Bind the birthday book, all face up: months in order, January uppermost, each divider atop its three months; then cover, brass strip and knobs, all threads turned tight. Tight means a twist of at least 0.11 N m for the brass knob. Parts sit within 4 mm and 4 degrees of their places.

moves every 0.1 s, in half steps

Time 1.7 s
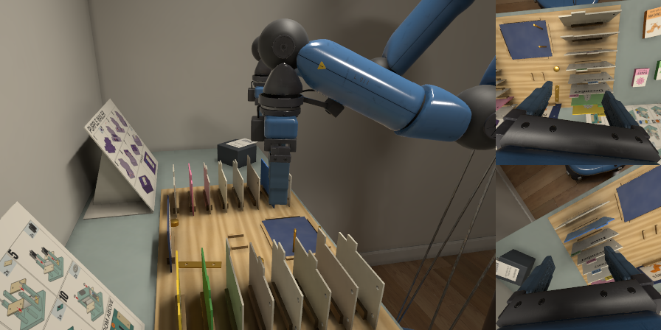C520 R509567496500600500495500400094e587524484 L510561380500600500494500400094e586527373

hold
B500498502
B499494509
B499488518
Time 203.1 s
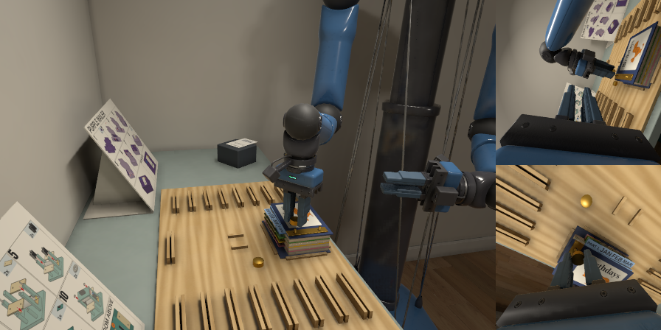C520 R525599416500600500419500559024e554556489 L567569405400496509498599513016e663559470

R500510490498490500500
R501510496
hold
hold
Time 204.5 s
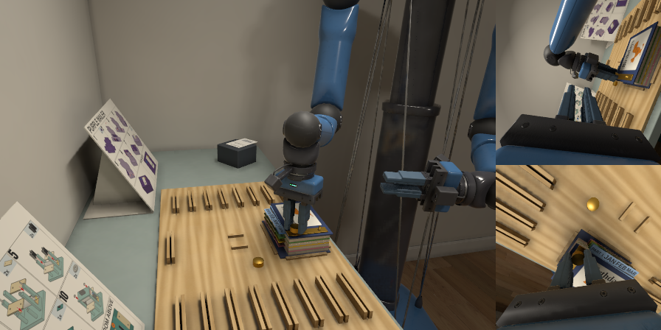C520 R525603415500600500417500556024e554556489 L567569406400496509497599513016e663559470

R500502500500546500500
R500502500500592500500
R500504500500610500500
R500504500500612500500
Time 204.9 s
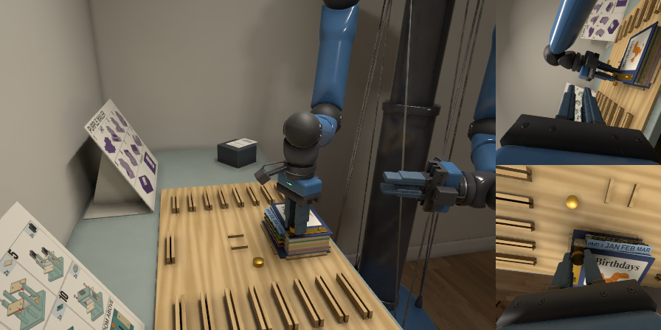C520 R525603415500600499458500591024e554556489 L567569406400496509497599513016e663559470

R500504500500612500500
R500504500500612498500
R500504500500612498500
R500504500500612500500
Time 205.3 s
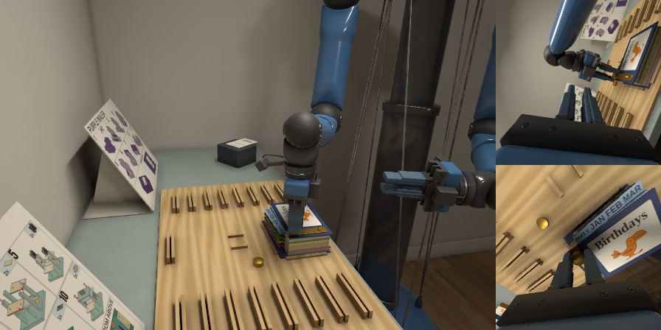C520 R525603415500600500539500592024e554556488 L567569406400496509497599513016e663559470

R500504500500614500500
R500504500500614498500
R500504500500612498500
R500504500500612500500
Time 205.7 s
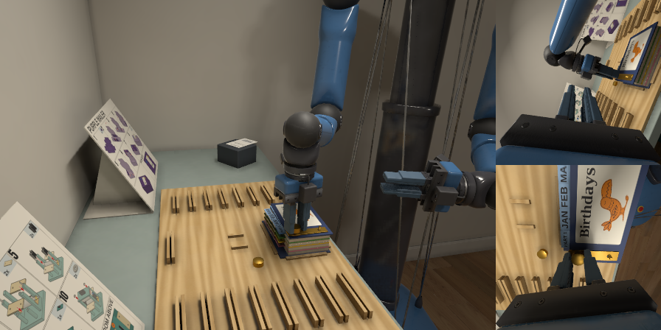C520 R525603414500600500595500532024e554556488 L567569406400496509497599513016e663559470

R500504500500612500500
R500504500500612498500
R500504500500612498500
R500504500500612500500
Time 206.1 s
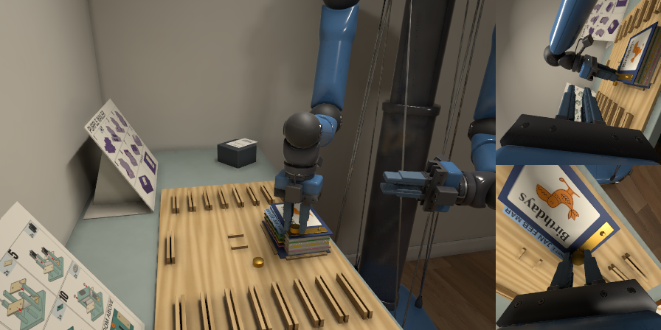C520 R525603415500600500587500450024e554556488 L567569406400496509497599513016e663559470

R500504500500612500500
R500504500498612498500
R500504500498612498500
R500504500500612500500
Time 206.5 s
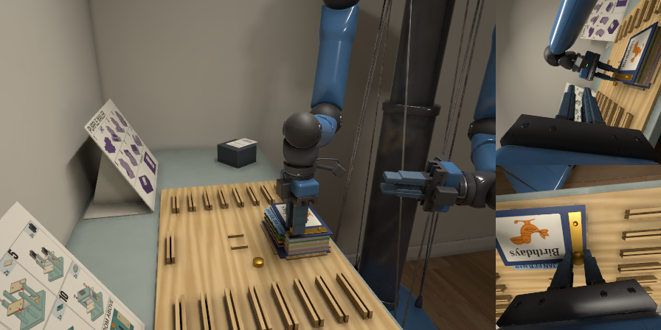C520 R525603415500600500521500402024e554556488 L567569406400496509497599513016e663559470

R500504500500612500500
R500504500500612500500
R500504500500612500500
R500504500500612500500
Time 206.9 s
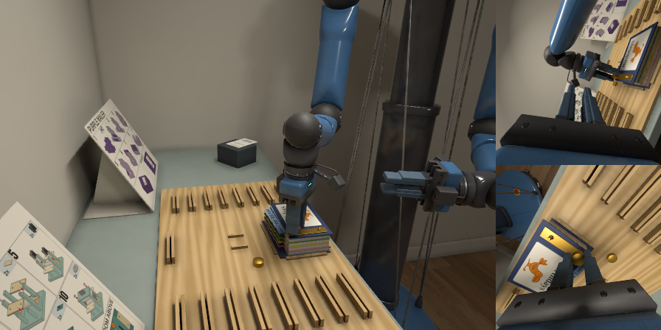C520 R525603415500600500441500419024e554556488 L567569406400496509497599513016e663559470

R500504500500612500500
R500504500500614500500
R500504500500614500500
R500504500500604500500
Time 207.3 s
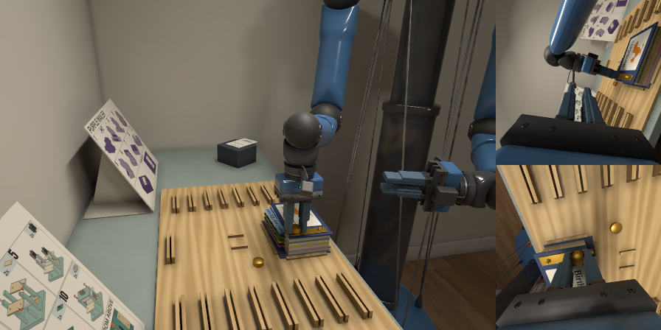C520 R525603415500600500400500491024e554556488 L567569406400496509497599513016e663559470

R500504500500564500500
R500504500500524500500
hold
hold
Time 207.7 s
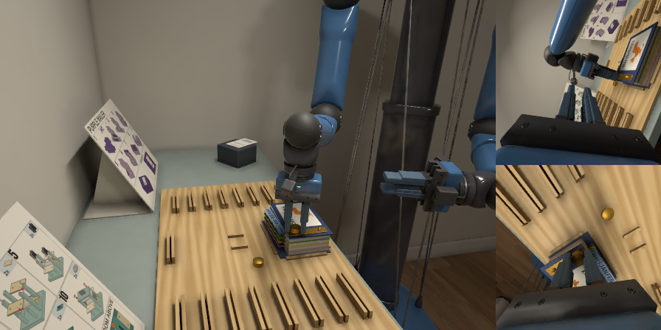C520 R525603415500600500402500519024e554556488 L567569406400496509497599513016e663559470

R500504500500500500510
R500504500500500500507
hold
hold
hold
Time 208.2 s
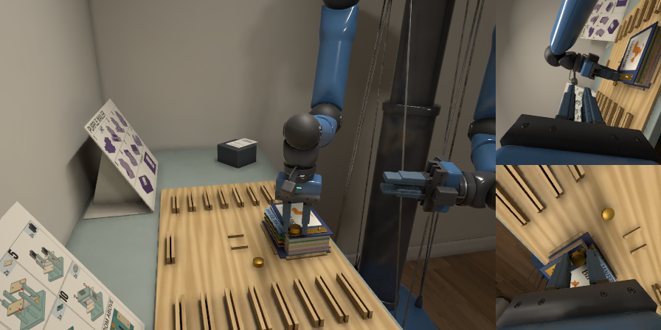C520 R525603415500600500402500519031e554556488 L567569405400496509498599513016e663559470

hold
R502498502500492500500
R502498502500452500500
R500500500500408500500
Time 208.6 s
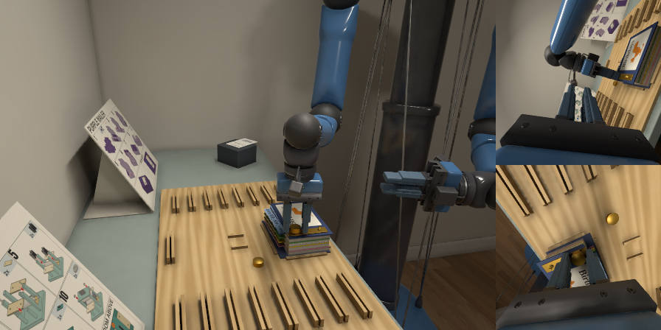C520 R525603415500600500400500494031e554556489 L567569406400496509497599513016e663559470

R500500498500386500500
R500498500500382500500
R500498500500384500500
R500500500500384500500
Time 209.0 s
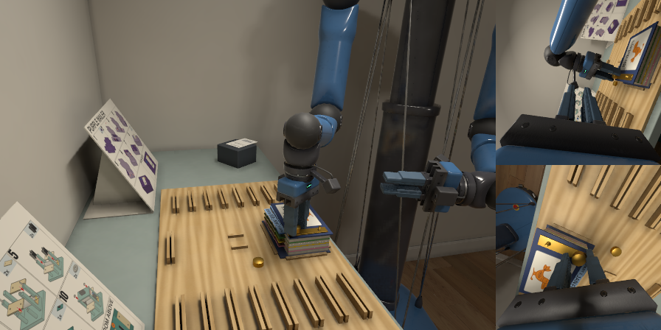C520 R525603415500600500441500419031e554556489 L567569405400496509498599513016e663559470

R500500500500384500500
R500498500500384500500
R500498500500382500500
R500500500500382500500
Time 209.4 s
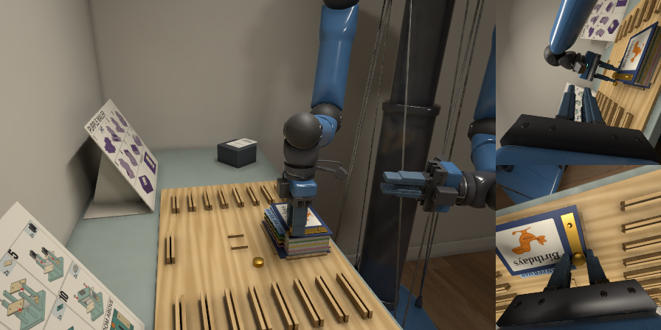C520 R525603415500600500536500407031e554556489 L567569405400496509497599513016e663559470

R500500500500384500500
R500500500500384500500
R500498500500384500500
R500498502500384500500
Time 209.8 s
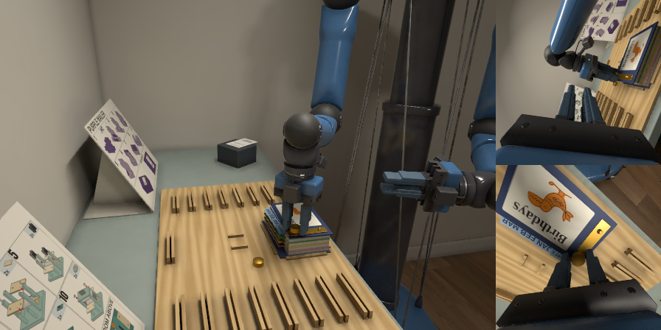C520 R525603415500600500591500458031e554556489 L567569406400496509497599513016e663559470

R500498500500382500500
R500500500500382500500
R500500500500384500500
R500500500500384502500
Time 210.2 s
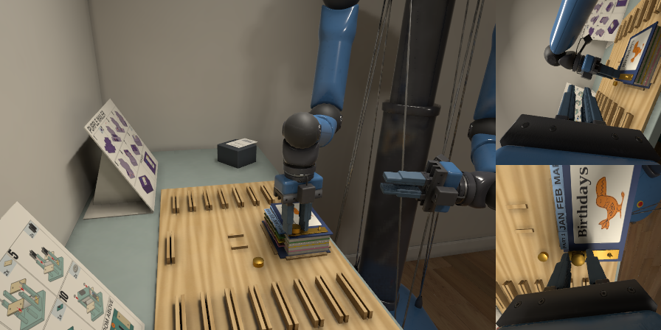C520 R525603415500600500590500544031e554556489 L567569406400496509497599513016e663559470

R500498500500384502500
R500498502500384500500
R500498500500384500500
R500500500500382500500
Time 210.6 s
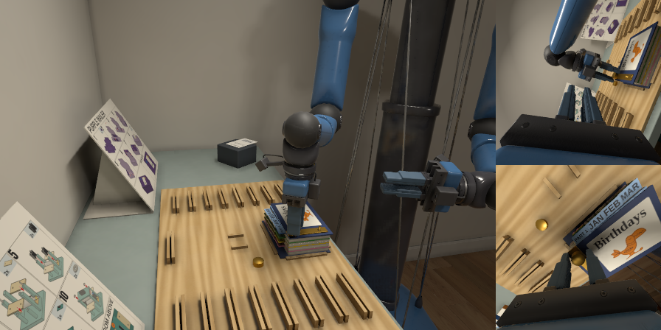C520 R525603415500600500522500597031e554556489 L567569406400496509497599513016e663559470

R500500500500382500500
R500500500500384500500
R500498500500384502500
R502498500500390502500
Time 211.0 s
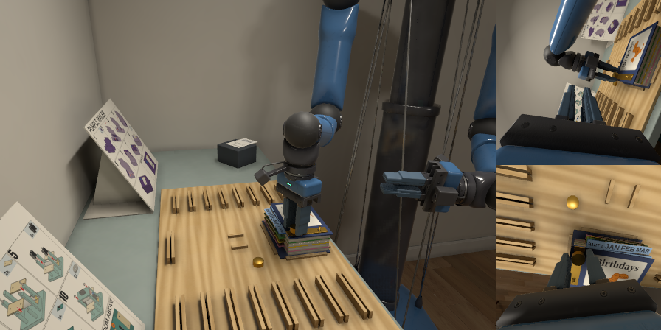C520 R525603415500600500439500579031e554556488 L567569405400496509498599513016e663559470

R502500502500432500500
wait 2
R500500500500500500500
hold
R500498500500500500469
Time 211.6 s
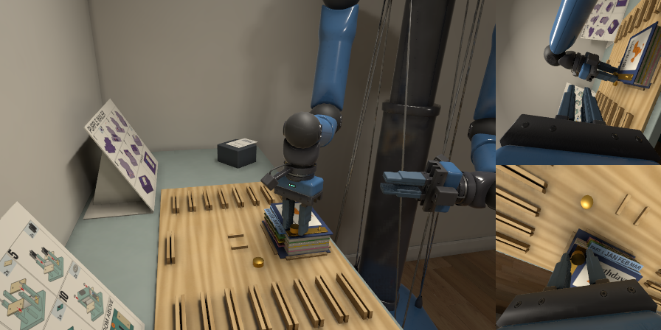C520 R525603415500600500424500565031e554556489 L567569405400496509498599513016e663559470

hold
hold
R500500500
hold
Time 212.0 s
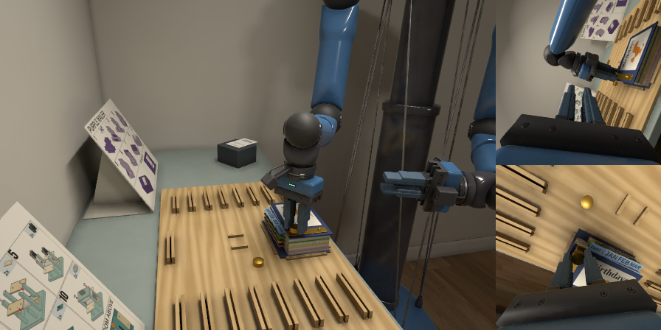C520 R525603415500600500424500566024e554556488 L567569406400496509497599513016e663559470

hold
R500500500500508500500
R500500500500550500500
R500500500500594500500
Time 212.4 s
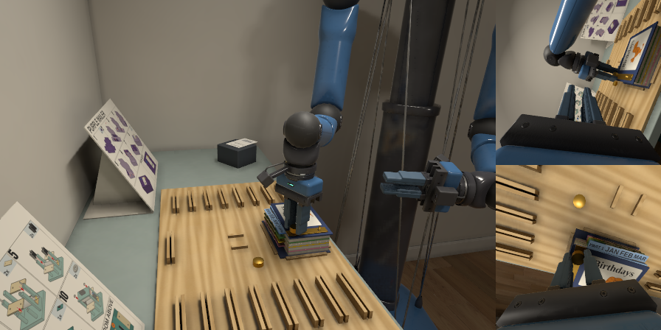C520 R526603415500600500444500583024e554556488 L567569406400496509497599513016e663559470

R500500500500612500500
R500500500500616500500
R500500500500616500500
R500500502500616500500
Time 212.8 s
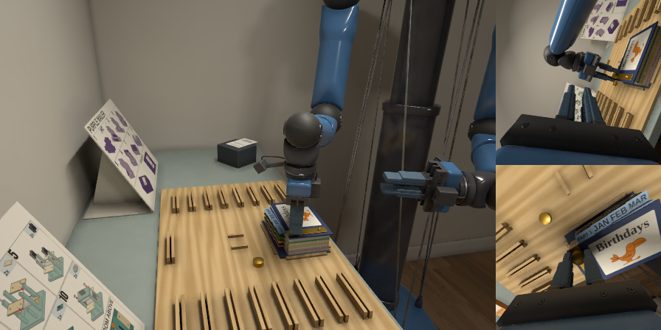C520 R526603415500600500528500596024e554556488 L567569405400496509497599513016e663559470

R500500502500616500500
R500500502500618500500
R500500502500618500500
R500500502500616500500
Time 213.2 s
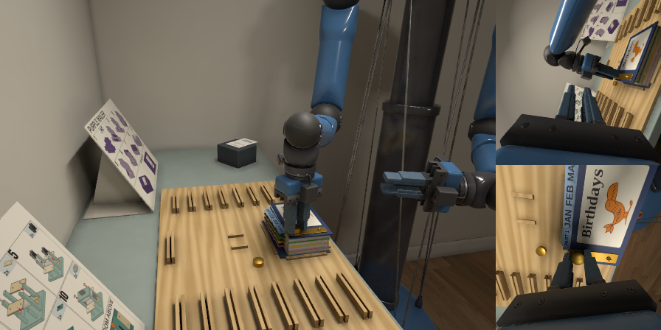C520 R525603414500600500592500539024e554556488 L567569405400496509497599513016e663559470

R500500502500616500500
R500500502500616500500
R502500502500618500500
R502500502500618500500
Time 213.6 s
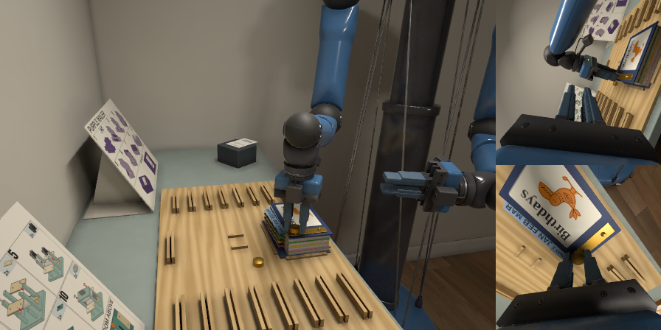C520 R525603414500600500588500453024e554556488 L567569405400496509498599513016e663559470

R502500502500616500500
R502500502500616500500
R502500502500616500500
R502500502500616500500
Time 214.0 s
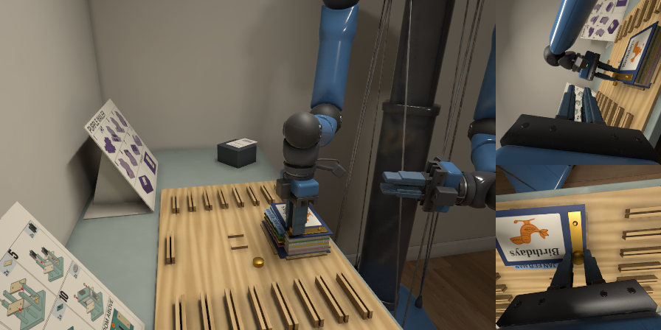C520 R525603415499600500520500402024e554556488 L567569406400496509498599513016e663559470

R502500502500618500500
R502500500500618500500
R502500500500616500500
R502500500498616500500
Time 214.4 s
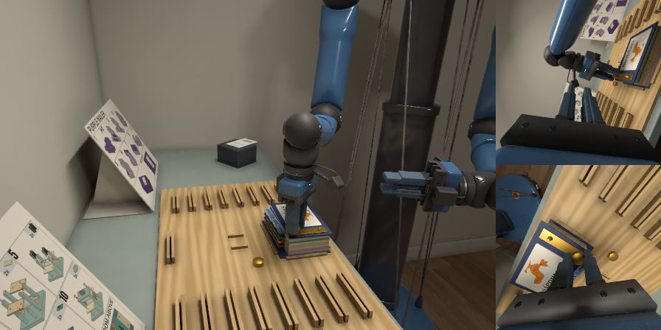C520 R525603415500600500437500423024e554556488 L567569406400496509498599513016e663559470

R502500500498618500500
R502500500500618500500
R502500500500616500500
R502500500500608500500
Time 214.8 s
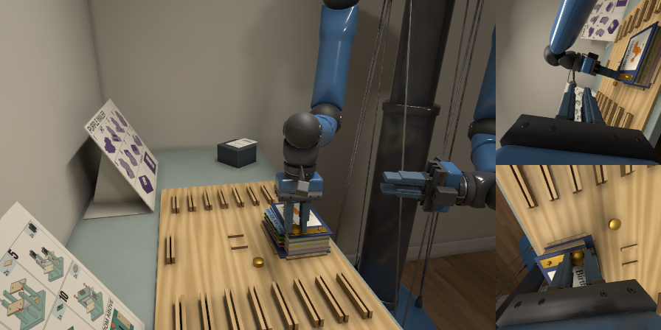C520 R525603415500600500400500500024e554556489 L567569406400496509498599513016e663559470

R500500500500568500500
R500500500500524500500
hold
hold
R500500500500500500510
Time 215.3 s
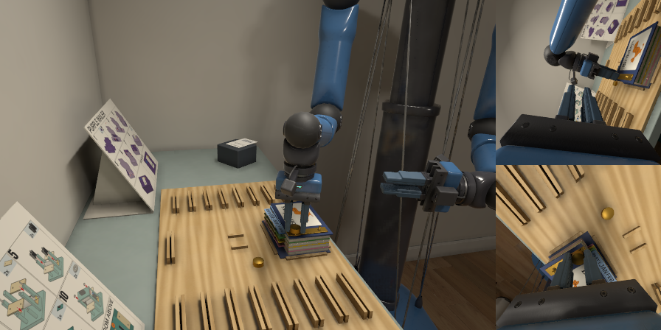C520 R525603415500600500402500520024e554556489 L567569406400496509497599513016e663559470

R500500500500500500507
hold
hold
R500500500500492500500
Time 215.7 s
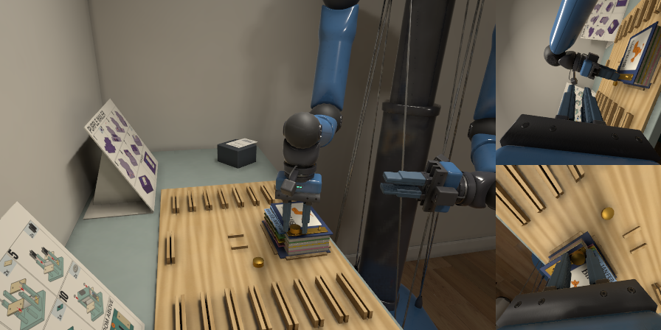C520 R525603415500600500402500519031e554556489 L567569405400496509497599513016e663559470

R500500500500450500500
R500500500500406500500
R500500500500388500500
R500500500500384500500
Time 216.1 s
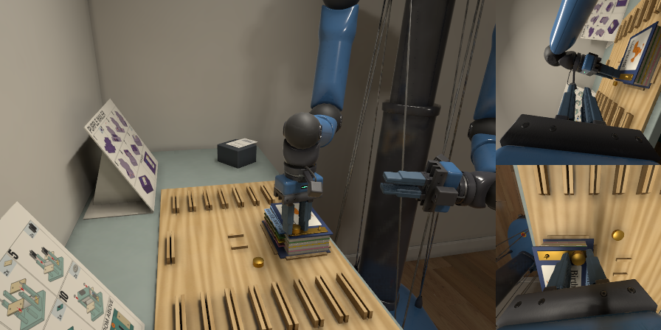C520 R525603415500600500412500452031e554556489 L567569406400496509497599513016e663559470

R500500500500384500500
R500498500500384500500
R500498500500384500500
R500500500500384500500
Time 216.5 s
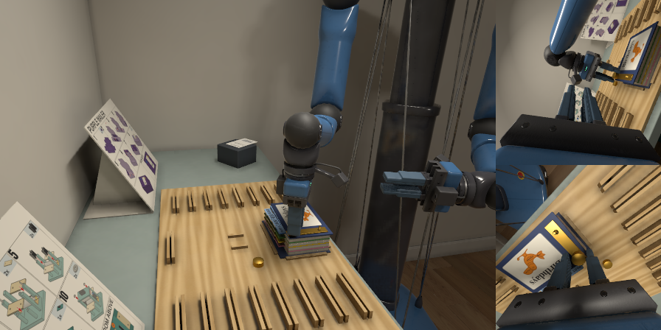C520 R525603415500600500481500402031e554556489 L567569406400496509497599513016e663559470

R500500500500384500500
R500500500500384500500
R500500500500384500500
R500500500500384500500
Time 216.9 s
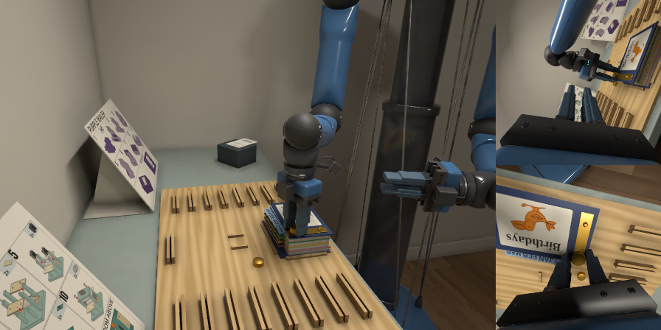C520 R525603415500600500564500423031e554556489 L567569406400496509497599513016e663559470

R500498500500382500500
R500498500500382500500
R500500500500384500500
R500500500500384500500
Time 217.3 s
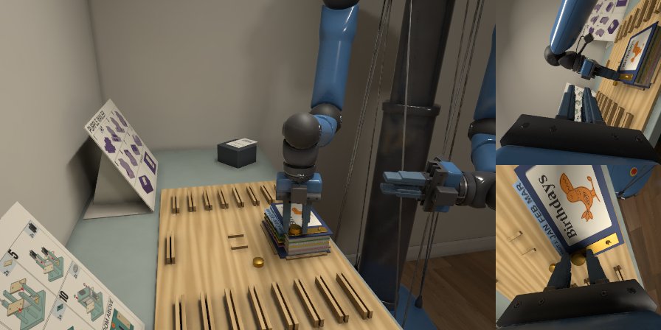C520 R525603415500600500600500501031e554556489 L567569406400496509497599513016e663559470

R500500500500384500500
R502500502500384502500
R502500502500384502500
R500498500500384500500
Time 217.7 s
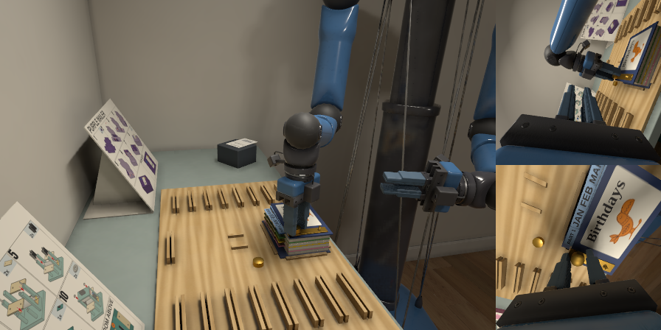C520 R526603415500600500563500578031e554556489 L567569406400496509497599513016e663559470

R500498498500384500500
R500500500500382500500
R500500500500382500500
R500500500500384500500
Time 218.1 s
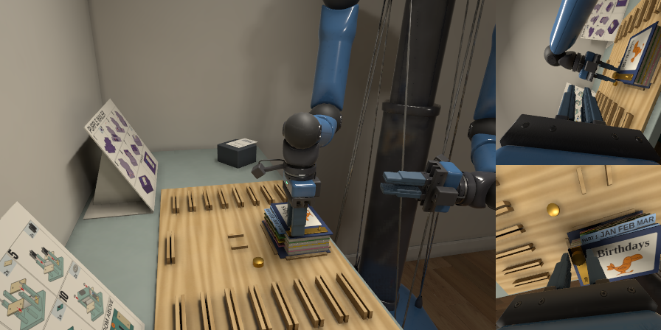C520 R525603415500600500479500598031e554556488 L567569405400496509498599513016e663559470

R500500500500384502500
R500500502500392502500
R500498502500432500500
R500498500
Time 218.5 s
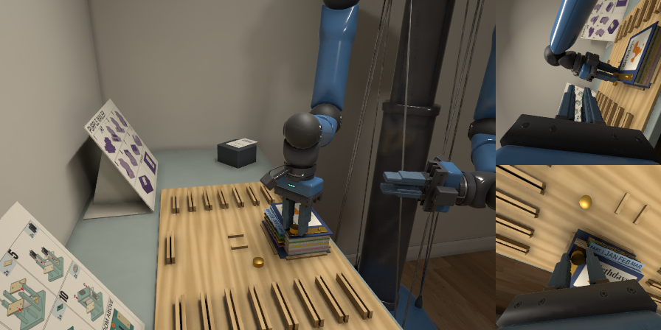C520 R525603415500600500425500566031e554556489 L567569406400496509497599513016e663559470

hold
hold
R500500500500500500469
hold
hold
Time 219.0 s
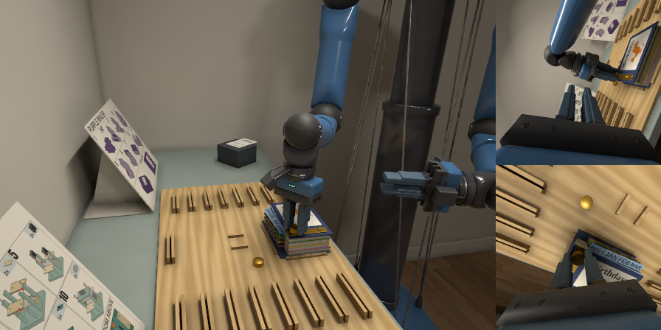C520 R525603415500600500425500566025e554556489 L567569406400496509497599513016e663559470

hold
R500500500500508500500
R500500500500550500500
R500500500500594500500
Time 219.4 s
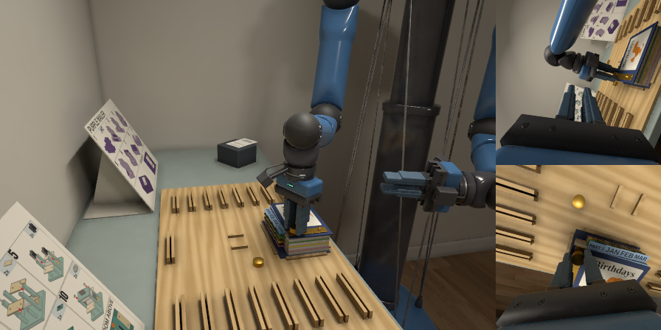C520 R525603415500600500445500583024e554556488 L567569406400496509497599513016e663559470

R500500500500612500500
R500500500500616500500
R500500500500616500500
R500500500500616500500
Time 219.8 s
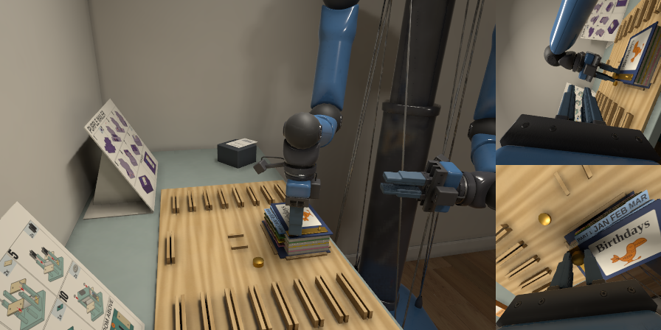C520 R525603415500600500529500596024e554556488 L567569406400496509497599513016e663559470

R500500500500616500500
R500500502500616500500
R500500502500616500500
R500500502500618500500
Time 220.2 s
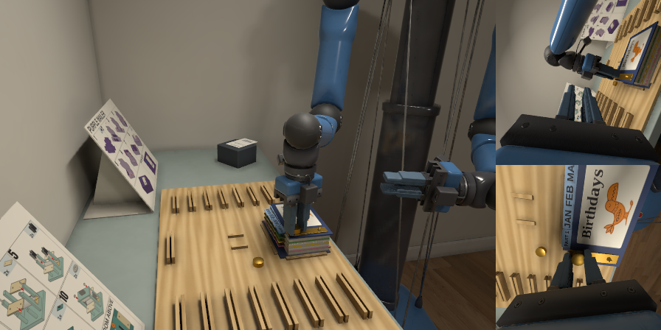C520 R525603415500600500592500539024e554556488 L567569405400496509497599513016e663559470

R500500502500618500500
R500500500500616500500
R502500500500616500500
R502500500500616500500
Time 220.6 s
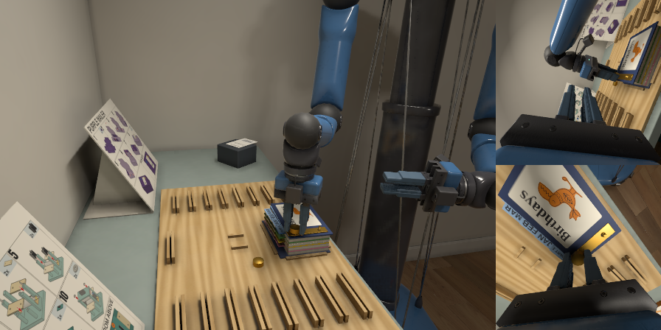C520 R525603415500600500588500453024e554556488 L567569406400496509498599513016e663559470

R502500502500616500500
R502500502500616500500
R502500502500618500500
R502500500500618500500
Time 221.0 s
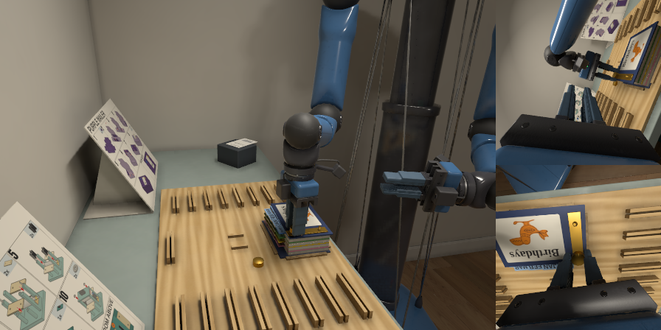C520 R525603415500600500519500402024e554556488 L567569405400496509498599513016e663559470

R502500500500616500500
R502500500500616500500
R502500500500616500500
R502500500500616500500
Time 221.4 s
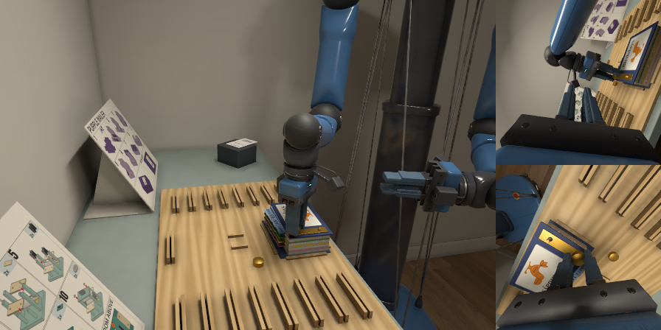C520 R525603415500600500436500423024e554556488 L567569406400496509498599513016e663559470

R500500500500616500500
R500500500500616500500
R500500500500616500500
R500500500500610500500
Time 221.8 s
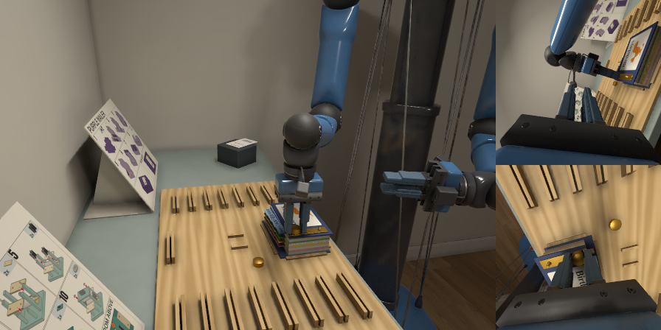C520 R525603415500600500400500500024e554556488 L567569406400496509497599513016e663559470

R500500500500568500500
R500500500500524500500
hold
hold
R500500500500500500510
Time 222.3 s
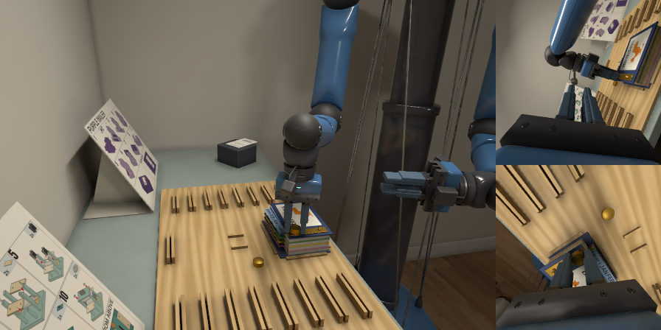C520 R525603415500600500402500520024e554556488 L567569406400496509497599513016e663559470

R500500500500500500507
hold
hold
R500500500500492500500
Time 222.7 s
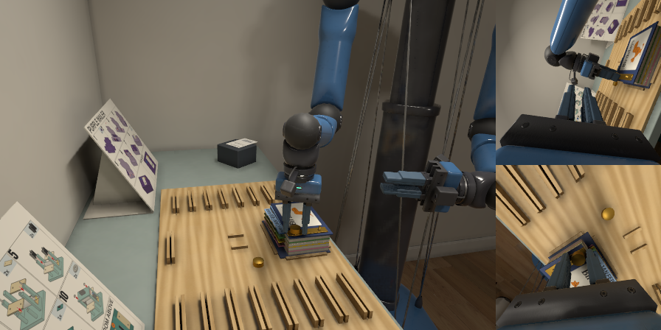C520 R525603415500600500402500519031e554556488 L567569405400496509498599513016e663559470

R500500500500450500500
R500498500500406500500
R500498500500388500500
R502500500500384500500
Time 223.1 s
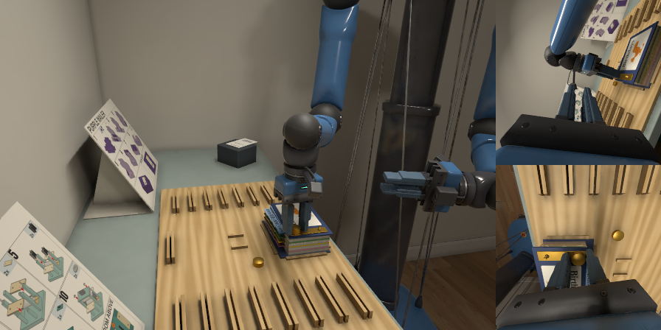C520 R525603415500600500412500452031e554556488 L567569406400496509497599513016e663559470

R502500500500384500500
R500498500500384500500
R500498500500382500500
R500500502500382500500
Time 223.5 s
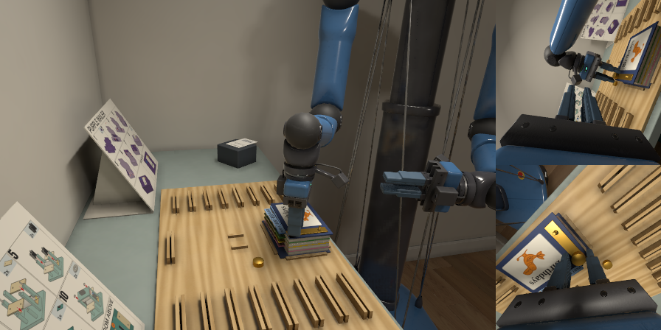C520 R525603415500600500482500402031e554556488 L567569406400496509497599513016e663559470

R500500502500384500500
R500500500500384500500
R500498500500384500500
R500498500500384500500
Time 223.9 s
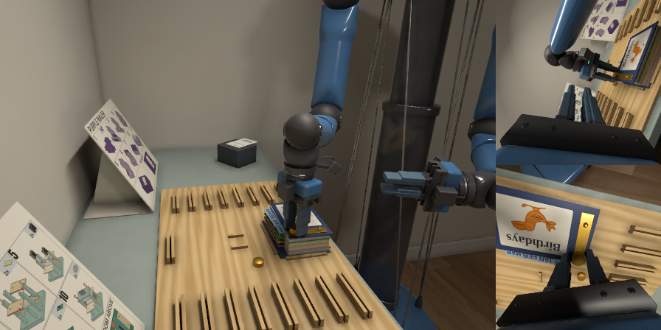C520 R525603415500600500564500423031e554556489 L567569406400496509497599513016e663559470

R500500500500384500500
R500500500500384500500
R500500500500384500500
R500498500500384500500
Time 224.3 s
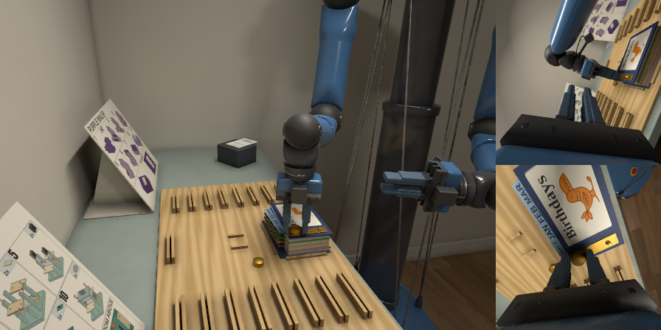C520 R525603415500600500600500501031e554556489 L567569406400496509497599513016e663559470

R500498500500382500500
R500500500500382500500
R500500500500384502500
R500500500500384502500
